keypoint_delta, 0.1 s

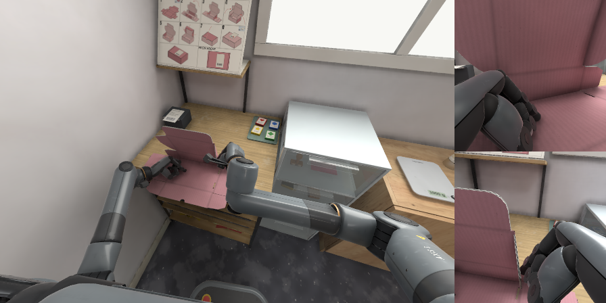R -23 476 408, -46 82 34, 40 -15 90, 0, tips 24 43 81, 23 46 123, 6 44 75, -13 40 67. L -204 619 463, 72 69 12, -27 43 -86, 0, tips 24 -44 81, 24 -50 124, 6 -44 75, -13 -40 67. Base. Camera 1378, 0 73 68, 100 0 0

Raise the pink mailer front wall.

R520490545501500500501500500t500501500i500498500m500500500r500500500 L503514500496502495497503495t501500500i500505497m500500500r500500500 B500500500
